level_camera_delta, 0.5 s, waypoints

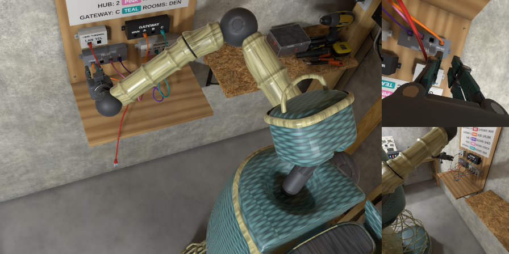R -222 1157 1002, -36 36 86, -92 1 -39, 23. Base. Camera 2260, 10 82 56, 99 -12 0

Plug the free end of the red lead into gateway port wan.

R511508439495500500511
